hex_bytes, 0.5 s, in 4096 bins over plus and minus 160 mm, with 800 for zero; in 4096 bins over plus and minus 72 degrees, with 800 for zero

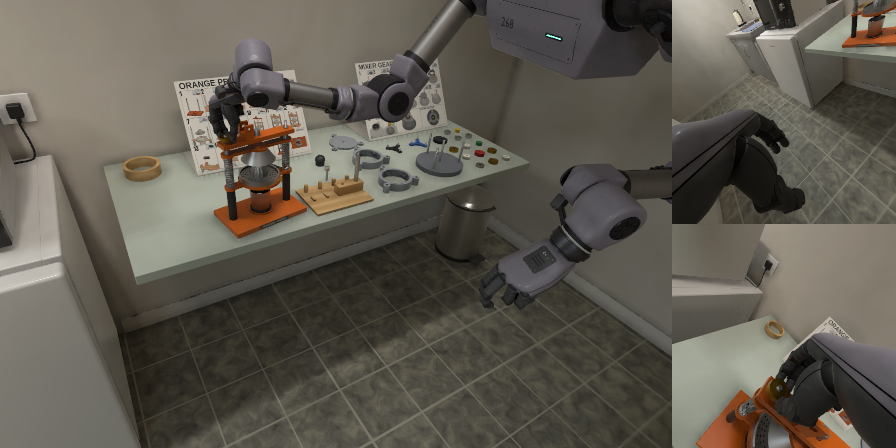R -242 436 955, 0 100 1, -74 -1 67, 14, tips 9 30 123, 22 62 125, 5 56 123, -12 41 58, -27 39 53. L 345 532 548, 8 98 19, 96 -12 25, 59, tips 15 -9 124, 24 -84 125, 5 -84 126, -11 -40 66, -27 -37 60. Base. Camera 1479, 3 58 81, 100 -6 0

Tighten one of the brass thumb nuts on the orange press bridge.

80A80380880380880ED6473C6478C080E8E986180089384980080080080080080080080080080080080061B800800800800800800800800800800800800800800800803801801
